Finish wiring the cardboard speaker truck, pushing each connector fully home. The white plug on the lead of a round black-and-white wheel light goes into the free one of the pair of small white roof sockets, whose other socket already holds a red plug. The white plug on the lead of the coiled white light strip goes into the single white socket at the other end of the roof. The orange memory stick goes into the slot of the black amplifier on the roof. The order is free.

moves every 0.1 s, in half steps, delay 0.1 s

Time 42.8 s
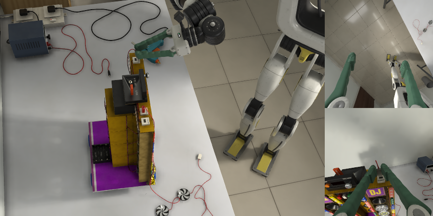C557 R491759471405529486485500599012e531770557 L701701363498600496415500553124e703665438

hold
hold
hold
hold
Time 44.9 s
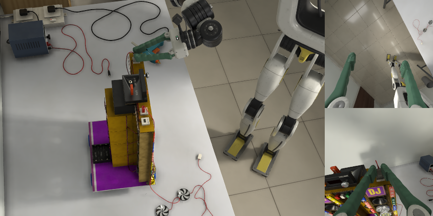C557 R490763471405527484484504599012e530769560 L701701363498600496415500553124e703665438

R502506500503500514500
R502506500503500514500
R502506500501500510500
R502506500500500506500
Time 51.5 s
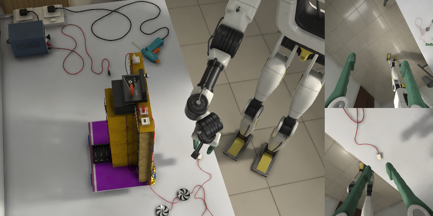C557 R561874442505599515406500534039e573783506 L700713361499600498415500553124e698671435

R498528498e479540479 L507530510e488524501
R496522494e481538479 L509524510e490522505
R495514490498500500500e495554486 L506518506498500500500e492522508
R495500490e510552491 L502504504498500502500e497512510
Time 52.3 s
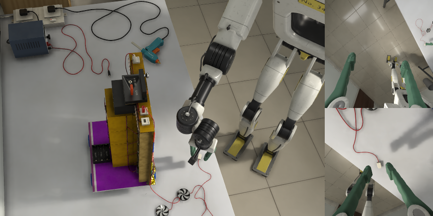C557 R559880439505599513406500534039e569799501 L701719363497600496415500553124e695677437

hold
R500516502500498500500e507516510
R502530504500496500497e511530517
R504544508500496500500
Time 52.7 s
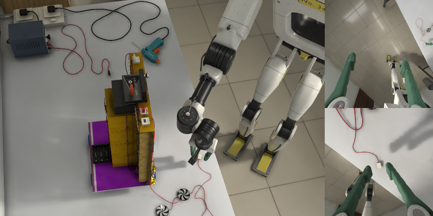C557 R559882439505599513406500534039e570800502 L701720363498600497415500553124e695677436

R502548506500496502495
R502544506
R502536504498498500497
R500524502 L500502500
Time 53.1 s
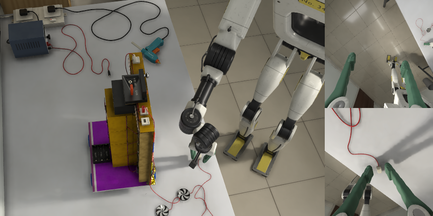C557 R560891440504599514405499531033e571805505 L701720363498600496415500553124e695677436

R500516502
R502508502
hold
hold
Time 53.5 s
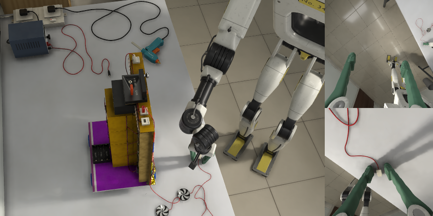C557 R560894441504599513405500530030e571806506 L701720363498600496415500553124e695677436

R502506502500500500490
R502506502500500500490
R502506502502500500490
R500506502502500500472
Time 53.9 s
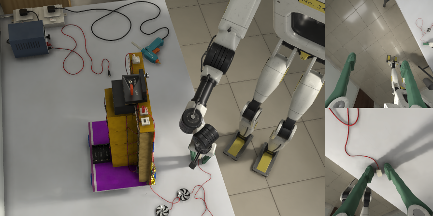C557 R560894441504599512405500530028e571806507 L701720363498600497415500553124e695677436

hold
hold
R498502502
hold
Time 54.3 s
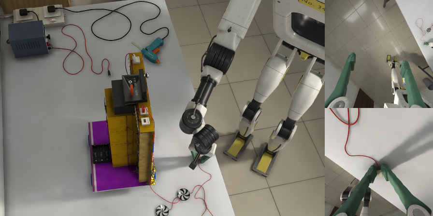C557 R560895441504599513405500530012e571806506 L701720363498600497415500553124e695677436

hold
hold
R498488498
R496470492498500502500
R493444476494502506500e514502495
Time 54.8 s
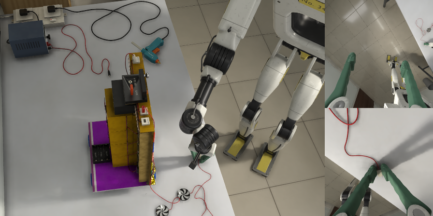C557 R560894441504599513405500530012e571806506 L701720363498600497415500553124e695677436

R486424461489502511500e530510494
R475414439481502515500e524506495
R466414420475502521500e504498496
R461410408467500524500
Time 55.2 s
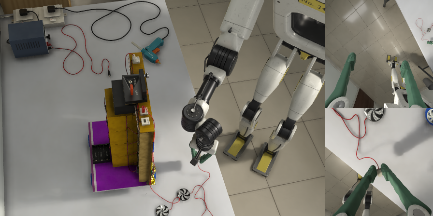C557 R556879432497600504405496532012e575807506 L701720363498600497415500553124e695677436

R459408408459498524500
R455400414451496523500
R456394422447492521500
R456388432447492521500
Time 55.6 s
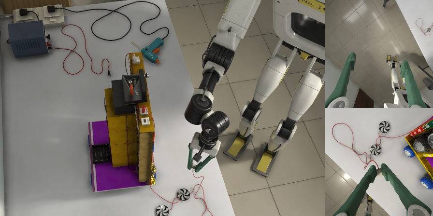C557 R547859413479595476407488534012e569806508 L701720363498600497415500553124e695677436

R459382442449494521500e425498556
R461378448451496521500e427488552
R462374454455502520500e430474540
R462372458461512520500
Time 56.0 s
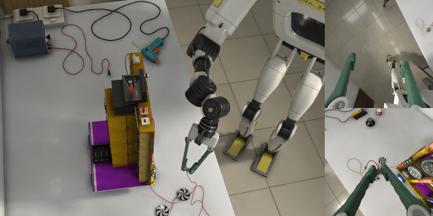C557 R539834400467576443407486535012e554805517 L701720363498600497415500553124e695677436

R464372462467520520500
R466372464473526521500
R466370466475530521500
R468370468477536519500
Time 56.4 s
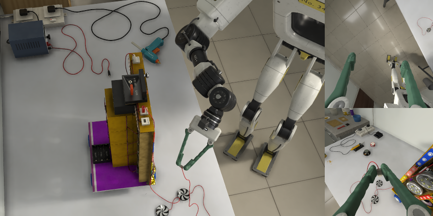C557 R531806391449554433415482550012e543793517 L701720363498600497415500553124e695677436

R471370474479540517500
R469370482481544515500
R466370492479546513500
R458380510478550507500
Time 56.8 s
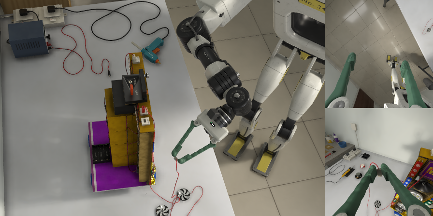C557 R524778386425536444436483575012e543771504 L701720363498600497415500553124e695677436

R450392533478554503500
R441418555480552499500
R438444571484546499500
R442472577490532499500
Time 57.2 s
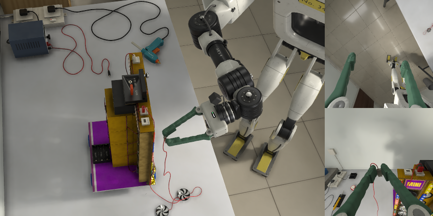C557 R513755392408527471469495595012e550754495 L701720363498600497415500553124e695677436

R450492573496518498500
R461504560500508498500
R472506546
R485506529500502500500
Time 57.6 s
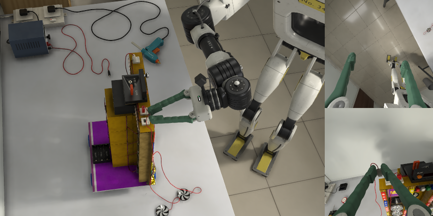C557 R503752407405527485484500599012e543754501 L701720363498600497415500553124e695677436

R493502516
R496502508
hold
hold
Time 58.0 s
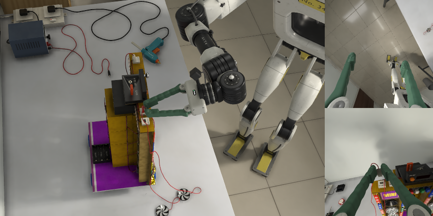C557 R500752411405527485485500599012e539756504 L701720363498600497415500553124e695677436

hold
hold
hold
hold
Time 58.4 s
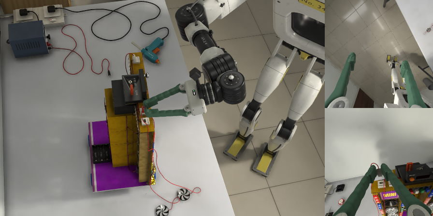C557 R500753411405527485485500599012e539756504 L701720363498600497415500553124e695677436

hold
hold
hold
hold
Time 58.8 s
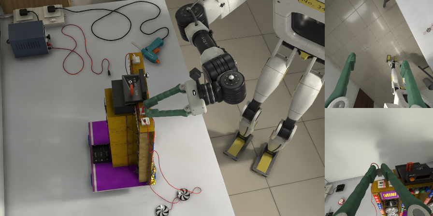C557 R500753411405527485485500599012e539756504 L701720363498600497415500553124e695677436

hold
hold
hold
hold
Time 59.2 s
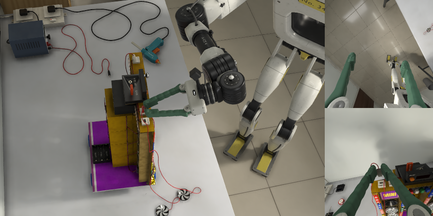C557 R500753411405527485485500599012e539756504 L701720363498600497415500553124e695677436

hold
hold
hold
hold
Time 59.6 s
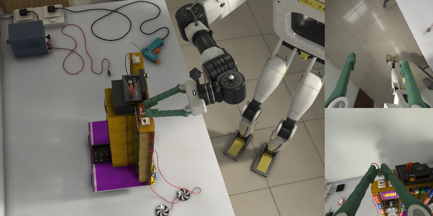C557 R500753411405527485485500599012e539756504 L701720363498600497415500553124e695677436

hold
R500506498
R500514498
R502522498
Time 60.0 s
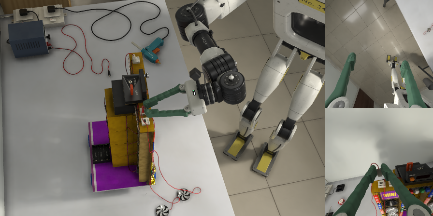C557 R500753411405527485485500599012e539756504 L701720363498600497415500553124e695677436

R502524498
R500518498
R500512500
hold
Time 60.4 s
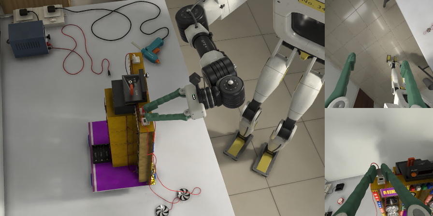C557 R500757411405527485485500599012e539758504 L701720363498600497415500553124e695677436

hold
hold
hold
hold
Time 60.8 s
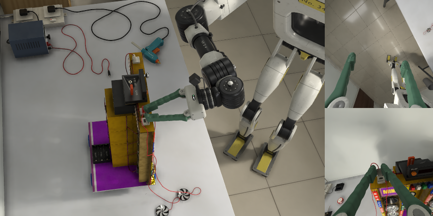C557 R500758411405527485485500599012e539758505 L701720363498600497415500553124e695677436

hold
hold
hold
hold
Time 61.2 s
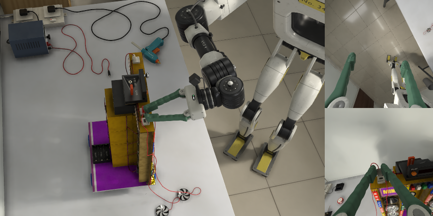C557 R500758411405527485485500599012e539758504 L701720363498600497415500553124e695677436

hold
R502506500496500498500
R502512502494500496500
R500514502496500498500
R498512500
R496510500
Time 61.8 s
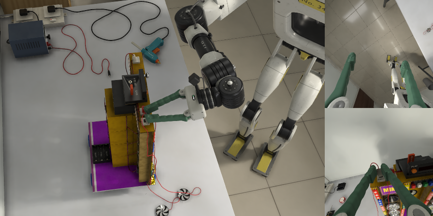C557 R501760411405528484485503599012e539759505 L701720363498600497415500553124e695677436

R496506500
R496504500
R496504500
R498504500
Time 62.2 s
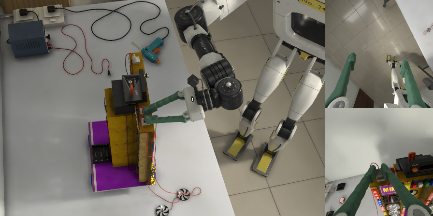C557 R500761411405528485485503599012e538760505 L701720363498600497415500553124e695677436

R498504500
hold
R498502500
R500502500500500506500
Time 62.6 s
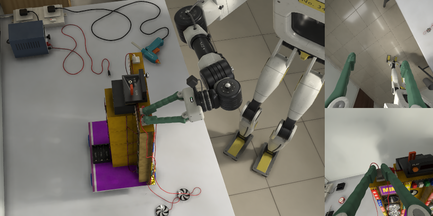C557 R500762411405528485485503599012e538760506 L701720363498600497415500553124e695677436

R502504500501500512500
R504506500503500516500
R504506500503500514500
R502510500503500510500
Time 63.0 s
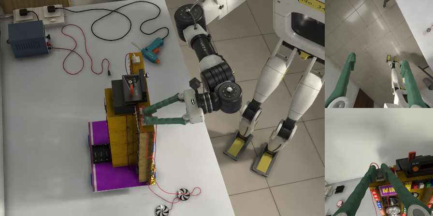C557 R500762411403520485485501599012e538758506 L701720363498600497415500553124e695677436

R502512498500500506500
hold
hold
hold
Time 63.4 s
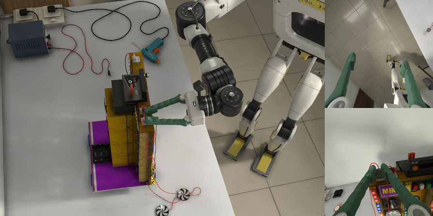C557 R500762411402514485485500599012e537757506 L701720363498600497415500553124e695677436

hold
hold
R498504498
R498498498
R498496498
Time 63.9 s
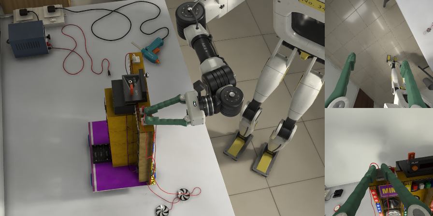C557 R501762411402514485485500599012e537757506 L701720363498600497415500553124e695677436

hold
R502498500
hold
hold
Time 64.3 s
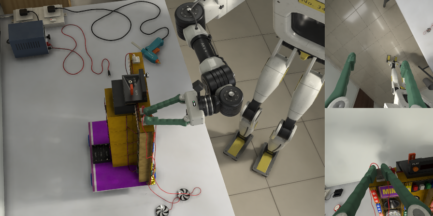C557 R500762411402515485485500599012e537757506 L701720363498600497415500553124e695677436

hold
R498494500500500498500
R496484500502500494500
R496476500501500488500
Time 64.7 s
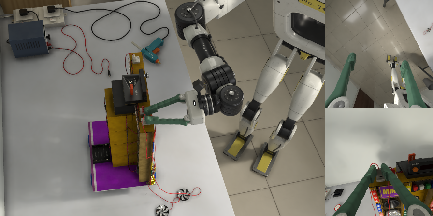C557 R500761411402516485485500599012e537757506 L701720363498600497415500553124e695677436

R496476498501500484500
R496482498503500486500
R496490498502500492500
hold
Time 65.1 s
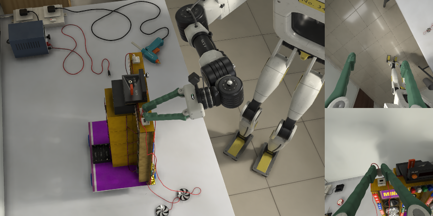C557 R499756411405527485485500599012e539757505 L701720363498600497415500553124e695677436

R498498500500500500500
hold
hold
hold
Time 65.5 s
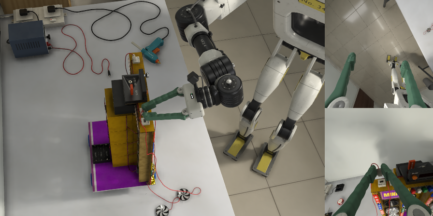C557 R499756411405527485485500599012e539757504 L701720363498600497415500553124e695677436

R504510502498500494500
R506520502495500488500
R506520502494500492500
R506516502494500498500
R502512502
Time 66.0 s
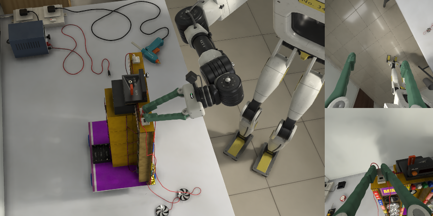C557 R500759411406531484485504599012e539760505 L701720363498600497415500553124e695677436

R500508500
R500504500500500498500
R500502500
hold
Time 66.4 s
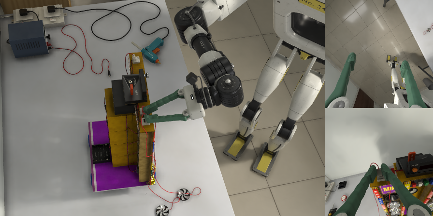C557 R500761411406531484485505599012e539761505 L701720363498600497415500553124e695677436

hold
R498502500500500502500
R496504500
R496506500
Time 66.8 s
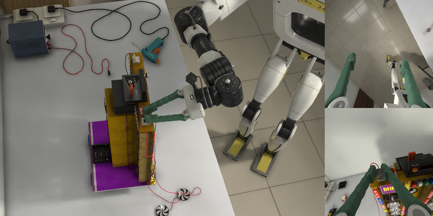C557 R500761411406531484485505599012e539761505 L701720363498600497415500553124e695677436

R496506500
hold
R498504498
R498504498
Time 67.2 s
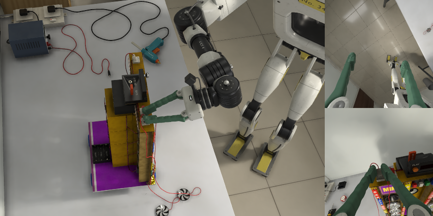C557 R499762411406531484485505599012e538761506 L701720363498600497415500553124e695677436

R498504500
R496502502
R496502502
R498502500
